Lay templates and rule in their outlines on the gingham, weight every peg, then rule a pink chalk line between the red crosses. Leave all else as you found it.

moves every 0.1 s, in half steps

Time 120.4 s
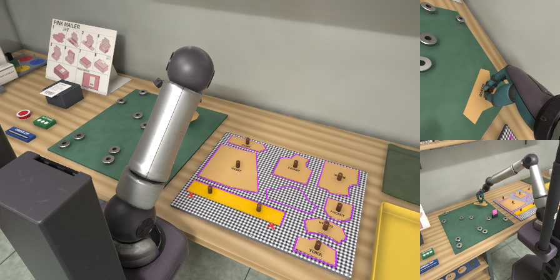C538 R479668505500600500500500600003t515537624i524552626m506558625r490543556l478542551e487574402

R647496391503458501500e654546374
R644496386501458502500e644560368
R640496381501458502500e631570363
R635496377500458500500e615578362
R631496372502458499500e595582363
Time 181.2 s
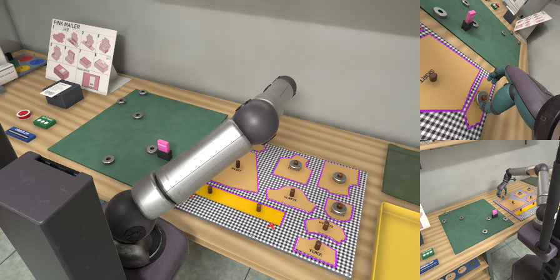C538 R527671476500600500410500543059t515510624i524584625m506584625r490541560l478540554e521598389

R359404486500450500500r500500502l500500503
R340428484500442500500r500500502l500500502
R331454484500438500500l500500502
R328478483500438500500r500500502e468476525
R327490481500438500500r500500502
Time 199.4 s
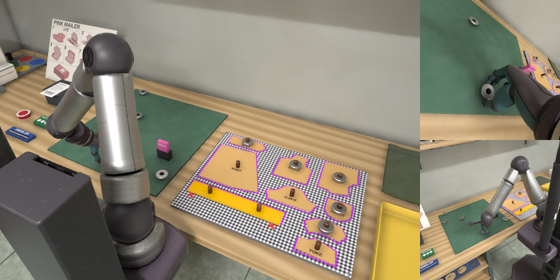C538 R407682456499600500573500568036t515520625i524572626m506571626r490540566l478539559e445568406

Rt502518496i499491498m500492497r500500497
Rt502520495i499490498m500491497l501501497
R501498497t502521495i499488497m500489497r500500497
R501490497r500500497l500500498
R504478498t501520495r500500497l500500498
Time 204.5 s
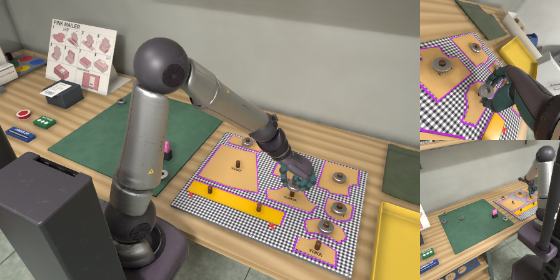C538 R559672412500600500598500481033t516522624i524571625m506569625r490543556l478542551e476561379

R499510494
R498512496
R499512498
R499512498
R499514498
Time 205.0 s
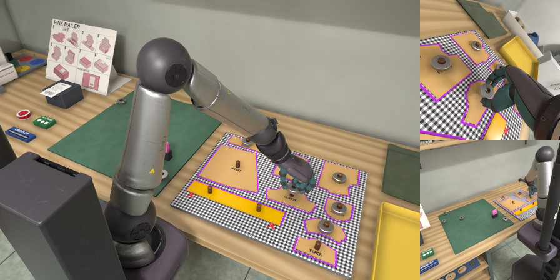C538 R559674411500600500598500481033t516522624i524571625m506569625r490543556l478542551e477562380

R499514498
R497514499
R499512498
R499512498
R499514498
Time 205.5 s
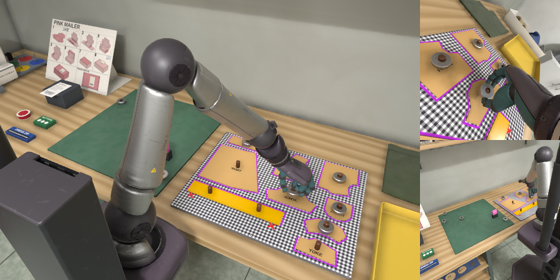C538 R559677411500600500598500481033t516522624i524571625m506569625r490543556l478542551e478563382

R499514498
R499514498
R499512498
R499510498
hold
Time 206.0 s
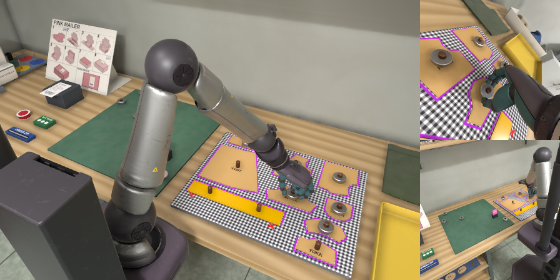C538 R559680411500600500598500481033t516522624i524571625m506569625r490543556l478542551e480564384

hold
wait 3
R497502499t501511498i499494499m500495499
Rt499500500i500499500m500499500
R499500498t500498500i500502500m500502500
R497494499t500496500i500504500m500504500
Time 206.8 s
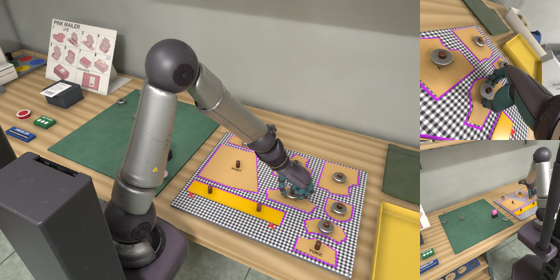C538 R559680411500600500598500481036t515520624i525572625m506570625r490543556l478542551e480564384

R492474502t500491500i500511500m500512500r500499502l500499501
R484450508t500489500i500512500m500514500r500500504l501497503
R456430524502498499500t500492500i499508500m500510500r500499504l500499504
R427426541500496500500t500497500m500503500r500497504l500499503
R391442559500492500500r500498504l500499505
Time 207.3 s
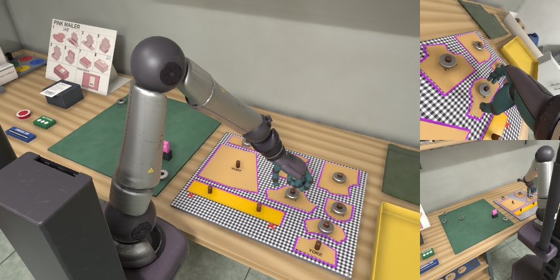C538 R554672414500600500598500481060t515510624i524584625m506584625r490541561l478540554e473561379

R366464571500490500500r500499505
R348482576501490502500l501500504
R340492573501490502500l501500502
R334496565501490502500r500500501
R332500557500488500500
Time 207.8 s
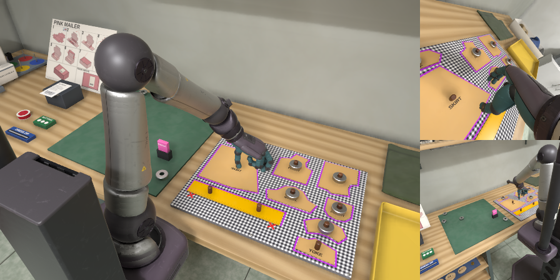C538 R525667429500600500599500488059t515510624i524584625m506583625r490540566l479539559e460557374

R330500545500488500500
R327500535500488500500
R325500525499490503500
R322500515499490503500
R321500504499490503500
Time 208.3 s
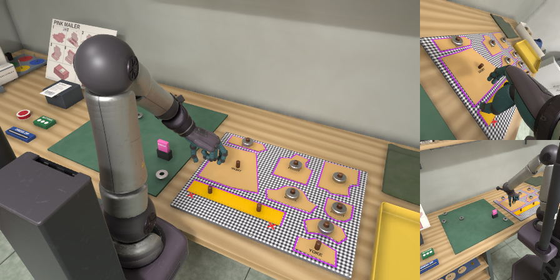C538 R491667437501600500600499495059t515510624i524584625m506583625r490540566l479539560e454557370

R323500499501490502500
R338508494501490502500
R361520491499492503500
R400536492499494503500
R437546494e511508557
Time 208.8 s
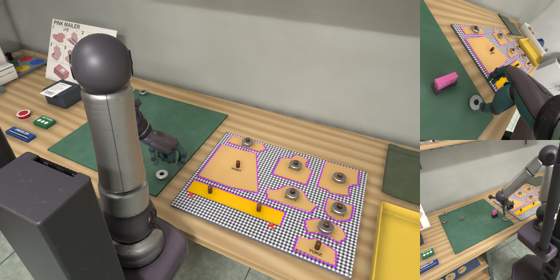C538 R461669436501600501600499501059t515510624i524584625m506583625r490540566l479539560e453557372

R469542495
R487532497
hold
hold
hold
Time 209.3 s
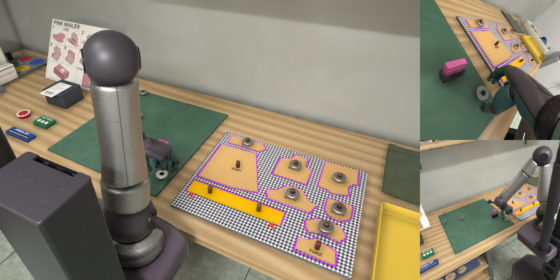C538 R457675436500600500600500502059t515510624i524584625m506583625r490540566l479539560e454558379

hold
hold
hold
R502500499
R504500498
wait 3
R502502499
R500506500
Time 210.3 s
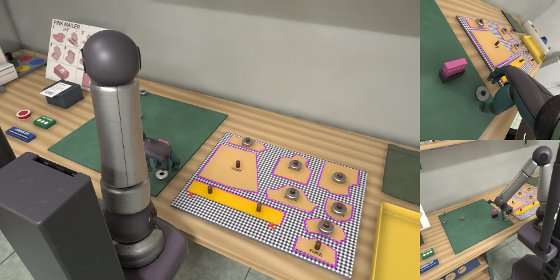C538 R457676436500600500600500502059t515510624i524584625m506583625r490540566l479539560e454558380

R498516501
R498526501
R498532501
R499532498t500506500i500494500m500494500
R501524497t500512500i500488500m500488500
